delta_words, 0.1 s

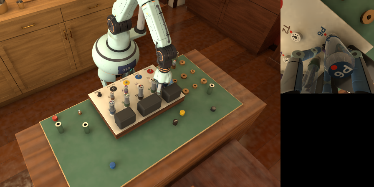R 139 912 800, 0 100 1, 63 1 -78, 40, tips 0 -28 147, 25 14 147, -24 14 147. Base. Camera 999, 2 77 64, 100 -3 0

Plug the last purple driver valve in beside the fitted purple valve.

R down 1 tipaway 0 open 1t500500500i500500500m500500500 B500500500
